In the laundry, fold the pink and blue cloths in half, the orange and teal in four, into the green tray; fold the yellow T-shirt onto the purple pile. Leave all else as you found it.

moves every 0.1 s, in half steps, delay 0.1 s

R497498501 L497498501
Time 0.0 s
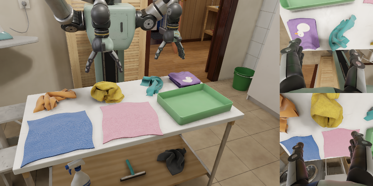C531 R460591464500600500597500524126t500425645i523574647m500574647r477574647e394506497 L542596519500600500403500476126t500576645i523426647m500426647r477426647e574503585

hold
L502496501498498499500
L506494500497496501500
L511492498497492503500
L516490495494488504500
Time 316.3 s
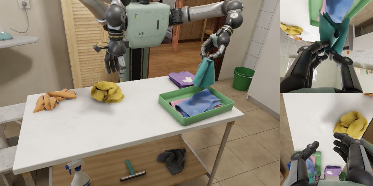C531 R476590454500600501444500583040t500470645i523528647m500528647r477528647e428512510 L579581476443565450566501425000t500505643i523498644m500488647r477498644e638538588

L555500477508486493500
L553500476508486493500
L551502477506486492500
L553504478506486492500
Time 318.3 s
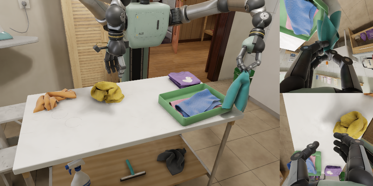C531 R476590454500600501444500583040t500470645i523528647m500528647r477528647e428511510 L617586458471581449586500450000t500505643i523498644m500488648r477499644e625531571

hold
hold
hold
hold
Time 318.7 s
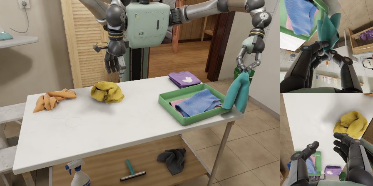C531 R476590454500600501444500583040t500470645i523528647m500528647r477528647e428511510 L617586458470581449586500449000t500505643i523498644m500488648r477499644e625531571

hold
hold
hold
hold
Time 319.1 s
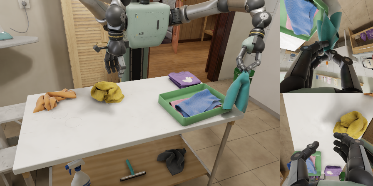C531 R476590454500600501444500583040t500470645i523528647m500528647r477528647e428511510 L617586458471581449586500450000t500505643i523498644m500488648r477499644e625531571

hold
hold
hold
hold
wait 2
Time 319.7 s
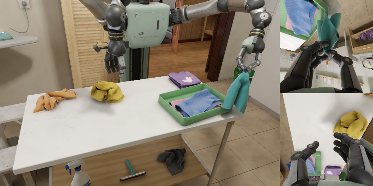C531 R476590454500600501444500583040t500470645i523528647m500528647r477528647e428511510 L617586458471581449586500450000t500505643i523498644m500488648r477499644e625531571

hold
hold
hold
hold
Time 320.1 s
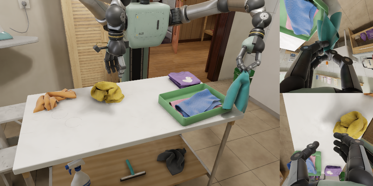C531 R476590454500600501444500583040t500470645i523528647m500528647r477528647e428511510 L617586458471581449586500450000t500505643i523498644m500488648r477499644e625531571

R505498507498506495500 L486494506504494500500
R511500513499510488500 L473488508510488498500
R516500520501514480500 L457482509514482496500e470472484
R521498525502518476500 L444480511518476496500
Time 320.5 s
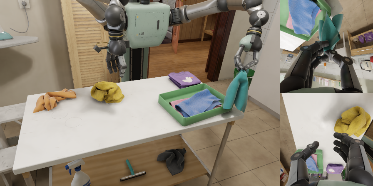C531 R478591455506600500449503586040t500470645i523528647m500528647r477528647e425513510 L614585458474584452589502455000t500505643i523498644m500488648r477499644e624529571

R523498526503518474500 L441480512521474495500
R525498525503520474500 L444482511521474495500
R523500524503520474500 L447482510520474497500
R523500524503520472500 L447484510520474497500
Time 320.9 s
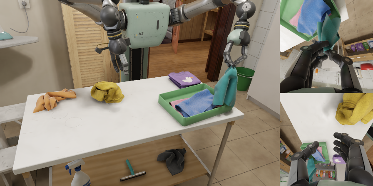C531 R484591460525597499463510592040t500470645i523528647m500528647r477528647e413519512 L602581461486591461597503474000t500505643i523498644m500488648r477499644e615522566

R521500525503520472500 L449486511520474497500e425476462
R522498523503518474500 L450488512518474496500e421476465
R520498522502516476500 L453486511515474497500e427482475
R520498522501514480500 L456490510512472499500e438484480
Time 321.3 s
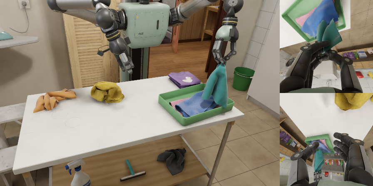C531 R489591465543590496480514597040t500470645i523528647m500528647r477528647e401529515 L591578462496596472600503495000t500505643i523498644m500488648r477499644e600517559

R521498520504510484500 L460490510507470504500e457486491
R522500519503508486500 L461492513504468505500e469488495
R521502520503508486500 L461492513503468504500e472490497
R519500519503508486500t500501500i500499500m500499500 L459492512503468504500e470490497
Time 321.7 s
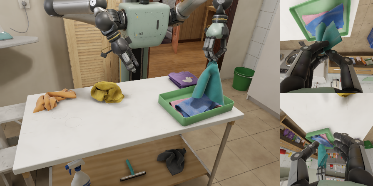C531 R493591468554584494489514598040t500470645i523528647m500528647r477528647e395535518 L582576464500597476598504519000t500505643i523498644m500488648r477499644e591513557

R517502518505508487500 L458492511503468506500e468490496
R517502518505508487500 L460492510503468506500e468490496
R517502518503508486500 L462494511503468504500e468492496
R517504518503508486500r500499500 L462494511503468504500e466494495
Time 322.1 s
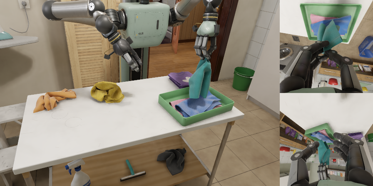C531 R497591472562578493497511599038t500471645i523527647m500527647r477528647e392540520 L573575466502598478590507543000t500505643i523498644m500488648r477499644e585509557

R516504517502508488500 L465494511502468505500e470500493
R518502517502508488500 L465494511503468506500e467500494
R518502517503508486500 L467494512503468506500e464498494
R516504517503508486500t500501500i500499500 L467494512503470504500e463496496
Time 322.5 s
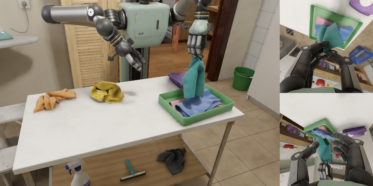C531 R501592475569572491504509600038t500471645i523527647m500527647r477527647e388545522 L564574468504598481577509564000t500505643i523498644m500488648r477499644e578508557

R512506516505508487500 L468494510503470504500e463498496
R513504514505508487500 L468494510502468505500e464500494
R513506514502508488500 L471496512502468505500e467500494
R515506515502508488500m500499500r500499500 L472496510504468505500e463504496
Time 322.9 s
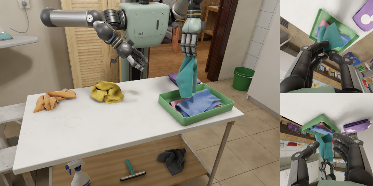C531 R504594478575565488511505599038t500472645i523527647m500527647r477527647e386550525 L557573469505598484558510580000t500505643i523498644m500488648r477499644e571506557

R513504514503508486500 L472496510504468505500e464506494
R511506513503508486500 L474498511503470504500e470506493
R508506511503508490500 L479498509501476503500e478506495
R507502508502506492500 L487498507501482503500e481504497
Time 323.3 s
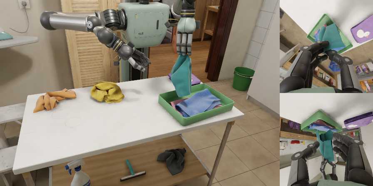C531 R507596480580558485518501598037t500472645i523526647m500526647r477526647e383554527 L551573471506599487538510592000t500505643i523498644m500488648r477499644e565506556

L495498504501490503500
hold
hold
hold
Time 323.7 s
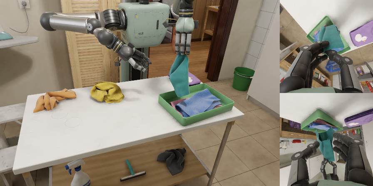C531 R507596480581556484520500598037t500472645i523526647m500526647r477526647e382555528 L550573471506599488532510594000t500505643i523498644m500488648r477499644e563506556

hold
L503498506
hold
hold
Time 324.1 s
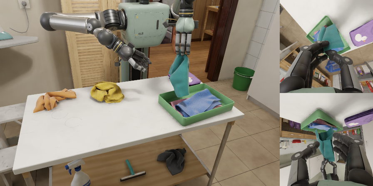C531 R507596480581556484520500598037t500472645i523526647m500526647r477526647e382555529 L550573471506599488532510594000t500505643i523498644m500488648r477499644e563506556

hold
hold
hold
hold
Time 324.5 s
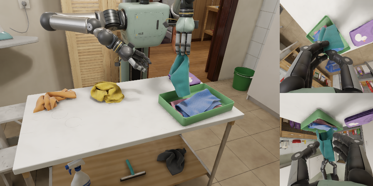C531 R507596480581556484520500598037t500472645i523526647m500526647r477526647e382555529 L550573471506599488532510594000t500505643i523498644m500488648r477499644e563506556

hold
hold
hold
hold
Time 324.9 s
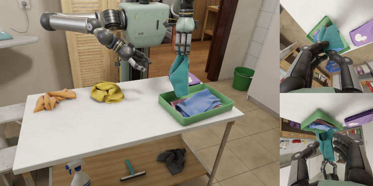C531 R507596480581556484520500598037t500472645i523526647m500526647r477526647e382555528 L550573471506599488532510594000t500505643i523498644m500488648r477499644e563506556

hold
hold
hold
hold
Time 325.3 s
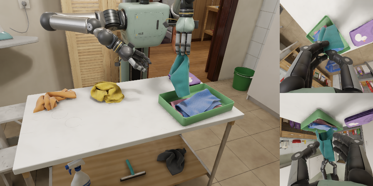C531 R507596480581556484520500598037t500472645i523526647m500526647r477526647e382555528 L550573471506599488532510594000t500505643i523498644m500488648r477499644e563506556

hold
hold
hold
hold
hold
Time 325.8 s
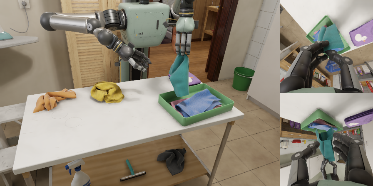C531 R507596480581556484520500598037t500472645i523526647m500526647r477526647e382555528 L550573471506599488532510594000t500505643i523498644m500488648r477499644e563506556

hold
hold
hold
R507498495500498496500 L502490505498500499500
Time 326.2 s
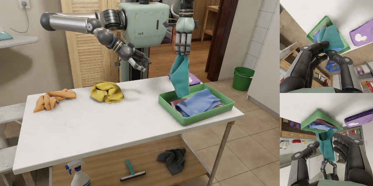C531 R507596480581556484520500598037t500472645i523526647m500526647r477526647e382555528 L550573471506599488532510594000t500505643i523498644m500488648r477499644e563506556

R512498486498498490500 L499480506495500497500
R517498477497498485500 L499468506492500498500
R521498470497496480500 L498460508490500497500
R522498467496496478500 L497456510491500495500
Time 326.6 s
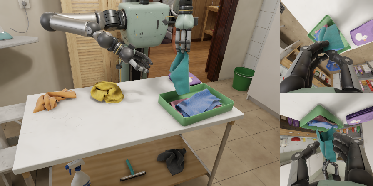C531 R509596477585550484518500598037t500472645i523526647m500526647r477526647e383555527 L550569472507599484532512594000t500505643i523498644m500488648r477499644e564504558

R522498467496496478500 L496456507491500495500e488478523
R522498467496496478500 L496456507488500496500e489472526
R523498465496496478500 L497456510488500496500e491476525
R522498467496496478500e523514469 L497456510490500497500
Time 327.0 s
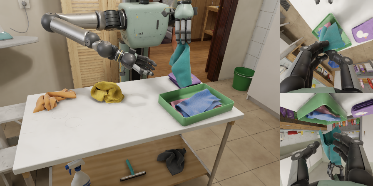C531 R515595469593535487514499599037t500472645i523526647m500526647r477526647e386555523 L549559472511597477533518593000t500505643i523498644m500487648r477499644e563498564

R521498468495496479500e526520469 L496458507490500497500
R519500474498498483500e523512474 L497466505491500495500
R514498483498498487500 L499476506495500497500
R508498493 L501486507
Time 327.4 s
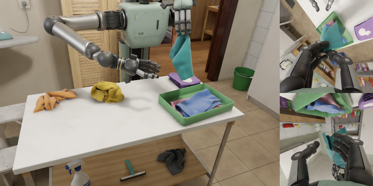C531 R519595461597520489511500599037t500472645i523526647m500526647r477526647e391558517 L548551473513594470533524591000t500505643i523498644m500487648r477499644e562494568

R503498499499500497500 L502494505
hold
hold
hold
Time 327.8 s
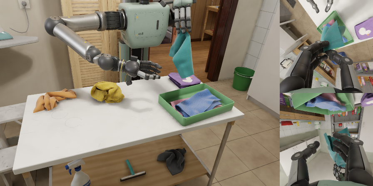C531 R520595460598517490511500599037t500472645i523526647m500526647r477526647e393558515 L548549473514594469533525591000t500505643i523498644m500487648r477499644e561494569

hold
hold
hold
hold
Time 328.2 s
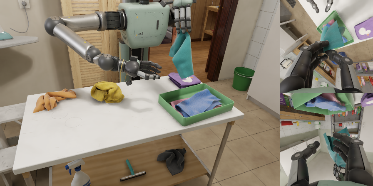C531 R520595460598517489511500599037t500472645i523526647m500526647r477526647e393558515 L548549473514594469533525591000t500505643i523498644m500487648r477499644e561494569

hold
R507496504500506500500t500501500i500499500
R516494504500510500500t500502500i500498500m500499500r500499500
R527494505500516500500t500504499m500498499r500498499
R534494505500520500500t500502500m500498500r500498500
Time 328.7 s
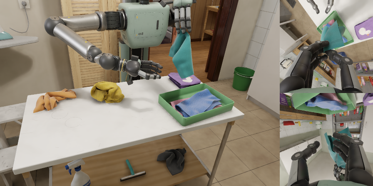C531 R522595460598517486515500599036t500473645i523526647m500526647r477526647e393559515 L548549473514594470533525591000t500505643i523498644m500487648r477499644e561494569

R537492504499524502500t500503500i500499500
R537492504499524502500t500505499i500497499m500497500r500497500
R536492506500522500500t500501500i500499500m500499500r500499500
R536492506500522500500i500498500m500499500r500499500
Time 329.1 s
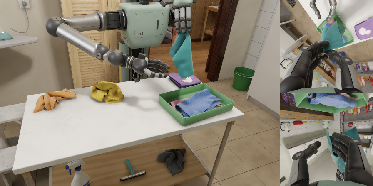C531 R529594460594518470531500595030t500476645i523524647m500524647r477524647e396558512 L548549473514594469533525591000t500505643i523498644m500487648r477499644e561494569

R536492506500524500500m500499500r500499500
R534494505500522500500
R529494504500518500500e537492474
R520496504498514499500
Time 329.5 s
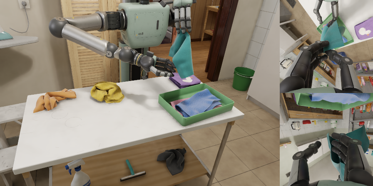C531 R536592460587518455546500589029t500476645i523522646m500523646r477523646e402558507 L548549473514594469533525591000t500505643i523498644m500487648r477499644e561494569

R512496504
R504498502500502500500
hold
hold
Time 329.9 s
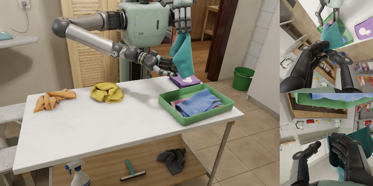C531 R539592460584517449552500586028t500476645i523522646m500522646r477522646e406557505 L548549473514594469533525591000t500505643i523498644m500487648r477499644e561493569

hold
hold
hold
hold
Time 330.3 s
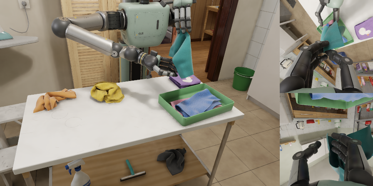C531 R539592460584517449552500586028t500476645i523522646m500522646r477522646e406557505 L548549473514594469533525591000t500505643i523498644m500487648r477499644e561493569

hold
hold
hold
R506498501
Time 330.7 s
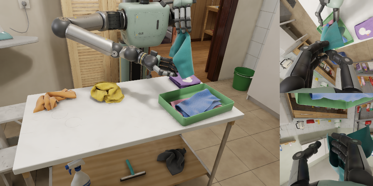C531 R539592460584517449552500586028t500476645i523522646m500522646r477522646e406557504 L548549473514594469533525591000t500505643i523498644m500487648r477499644e561493569

R513500498
R521502495
R525504491
R528504490
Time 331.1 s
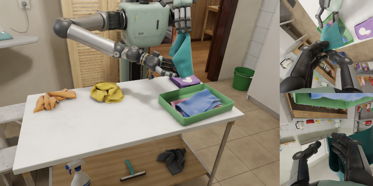C531 R542593459584517449552500586028t500476645i523522646m500522646r477522646e408557503 L548549473514594469533525591000t500505643i523498644m500487648r477499644e561493569

R525502491
R522500493
R515500497
R507500499
